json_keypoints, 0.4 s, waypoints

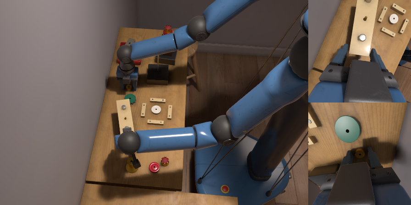R 614 -141 14, 0 0 -100, 100 -4 0, 48. L 580 183 98, 11 -52 -85, -98 -22 0, 70. Base. Camera 450 777 1204, 3 -57 -82, -100 -5 0
{"right": {"points": [613.9, -141.4, 134.2, 579.7, -139.8, 14.3, 647.8, -142.5, 14.2]}, "left": {"points": [566.0, 245.1, 199.6, 536.0, 173.2, 97.9, 623.5, 192.8, 97.7]}, "base": [0.0, 0.0, 0.000]}

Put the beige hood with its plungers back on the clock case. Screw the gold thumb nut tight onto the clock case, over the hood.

{"right": {"points": [613.9, -141.4, 134.9, 598.9, -140.6, 14.9, 628.7, -141.8, 14.9]}, "left": {"points": [565.6, 245.5, 199.7, 547.4, 176.2, 98.0, 611.5, 190.6, 98.0]}}
